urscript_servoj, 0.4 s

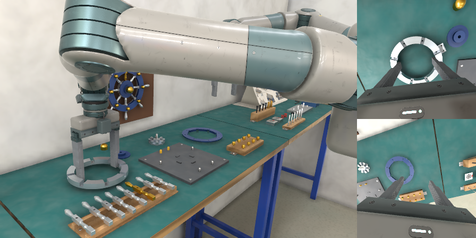R joints 111 35 -108 101 -74 82 -96, 609 -175 957, 0 0 -100, -36 -93 0, 87. L joints 104 55 -123 93 98 -69 40, 620 424 802, -1 0 -100, 10 -100 0, 106. Torso joints 619. Base. Camera -37 809 1186, 65 -71 -29, -73 -68 4
servoj([1.9373, 0.6088, -1.8770, 1.7617, -1.2962, 1.4245, -1.6817]) # right
rq_move(82) # right
servoj([1.8174, 0.9547, -2.1403, 1.6190, 1.7024, -1.2013, 0.6988]) # left
rq_move(43) # left
set_torso([0.619])
set_base([0.000, 0.000, 0.0000])

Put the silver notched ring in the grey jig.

servoj([1.9385, 0.6100, -1.8765, 1.7631, -1.2957, 1.4250, -1.6814]) # right
servoj([1.9240, 0.9252, -2.1554, 1.7686, 1.7220, -1.2428, 1.0800]) # left
rq_move(0) # left
set_base([0.000, 0.000, -0.0001])
